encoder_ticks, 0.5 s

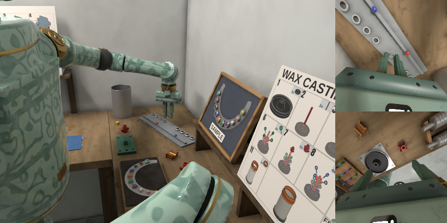R joints 61 59 -58 103 112 -116 81, 456 -341 962, 0 0 -100, -8 -100 0, 110. L joints 46 68 -48 73 105 -96 -79, 440 552 887, -1 0 -100, -95 30 0, 17. Torso joints 366. Base. Camera 417 -594 1394, 2 92 -39, 100 -1 1
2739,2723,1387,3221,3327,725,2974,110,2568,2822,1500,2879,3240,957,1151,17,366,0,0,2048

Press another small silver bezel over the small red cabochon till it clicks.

2738,2723,1387,3221,3327,725,2974,110,2524,2867,1467,3187,3215,958,1356,0,366,0,0,2048
